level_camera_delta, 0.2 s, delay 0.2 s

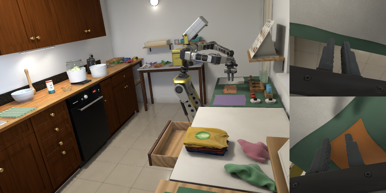R 789 645 2149, 1 100 0, 68 -1 -73, 26. L 886 633 2416, -2 100 -5, -93 0 36, 13. Base. Camera 1501, -4 31 95, 99 14 0

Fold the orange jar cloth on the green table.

R488490472500532501514 L497481506498500501511
